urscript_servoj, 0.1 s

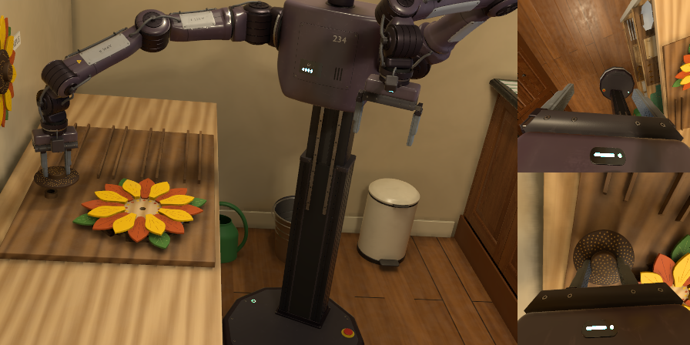R joints 86 53 -120 35 -67 25 30, 502 -612 104, 0 -1 -100, -74 67 0, 48. L joints -26 143 43 106 -77 45 144, 455 235 422, 0 0 -100, 0 -100 0, 110. Torso joints 860. Base. Camera 1788 413 980, -84 -29 -46, -37 92 10
servoj([1.4970, 0.9330, -2.1006, 0.6093, -1.1628, 0.4386, 0.5202]) # right
rq_move(144) # right
servoj([-0.4573, 2.5014, 0.7490, 1.8524, -1.3427, 0.7770, 2.5071]) # left
rq_move(0) # left
set_torso([0.860])
set_base([0.000, 0.000, 0.0000])

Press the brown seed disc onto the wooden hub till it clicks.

servoj([1.5633, 1.0488, -2.0229, 0.8833, -1.2026, 0.2812, 0.6206]) # right
rq_move(173) # right
servoj([-0.4596, 2.5016, 0.7475, 1.8504, -1.3411, 0.7755, 2.5058]) # left
set_base([0.000, 0.000, 0.0002])
